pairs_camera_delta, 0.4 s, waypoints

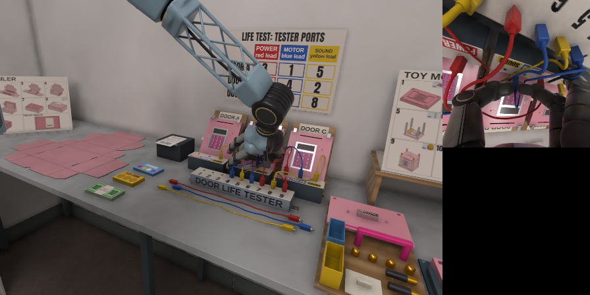R 123 39 843, -1 52 86, -100 -6 2, 5, tips 0 -16 157, 30 95 176, 0 12 159, -30 95 176. Base. Camera 402, 5 -94 -34

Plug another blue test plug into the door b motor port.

position x=+0 y=-3 z=-3 rotation rx=-0.2 ry=-0.3 rz=+0.5 grip=-5 thumb thumb_x=+0 thumb_y=+16 thumb_z=-9 index index_x=+0 index_y=+0 index_z=+0 middle middle_x=+0 middle_y=-24 middle_z=-15 ring ring_x=+0 ring_y=+0 ring_z=+0 | base forward=+0 left=+0 turn_left=+0.0
